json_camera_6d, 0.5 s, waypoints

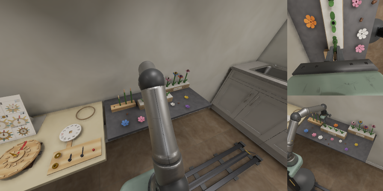R 5 -24 830, 1 78 63, 35 59 -73, 11. Base. Camera 665, 0 -78 -63
{"arm": {"position": [0.005, -0.024, 0.830], "rotation": [0.936, -0.227, 0.270, 0.353, 0.588, -0.728], "gripper": 0.011}, "base": [0.000, 0.000, 0.000]}

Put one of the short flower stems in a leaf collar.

{"arm": {"position": [0.004, -0.001, 0.849], "rotation": [0.932, -0.226, 0.282, 0.362, 0.593, -0.719], "gripper": 0.000}, "base": [0.000, 0.001, 0.000]}
